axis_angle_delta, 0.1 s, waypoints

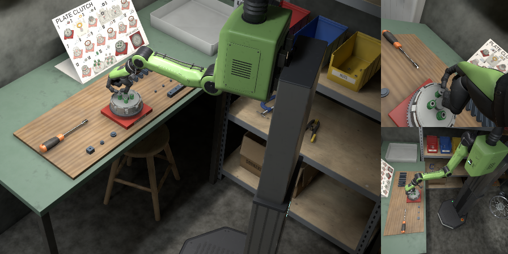R 586 -175 968, 0 0 -100, 100 -6 0, 0, tips 12 37 106, 24 54 109, 7 44 73, -10 41 65. Base. Camera -224 1238 2317, 24 -68 -69, -93 -37 4

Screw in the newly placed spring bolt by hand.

position: -0.1 0.1 -0.1; rotation: -0.19 0.86 0.47 0.7; thumb: 0.8 0.6 -0.4; index: -0.4 -0.6 -0.5; middle: 0.0 0.0 0.0; ring: 0.0 0.0 -0.1
base: 0.0 0.0 0.0
